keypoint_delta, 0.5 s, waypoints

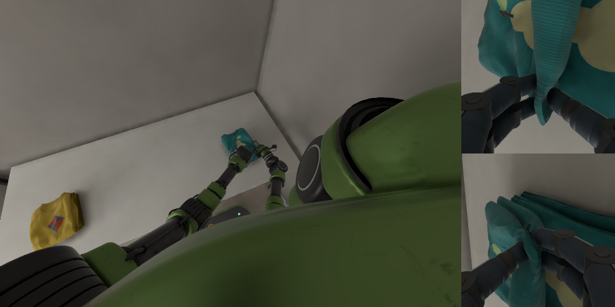R 156 869 462, -29 67 69, 43 73 -53, 2, tips 0 -14 146, 12 4 147, -12 5 147. L 30 868 409, -28 71 65, 42 70 -58, 2, tips 0 14 145, 12 -6 148, -12 -5 147. Base. Camera 963, 0 90 43, 100 0 0

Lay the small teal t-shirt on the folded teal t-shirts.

R504510487505502502502495507t500529485i500479488m500478487 L504509492501497502504503497t500474486i500523487m500522488 B500500500
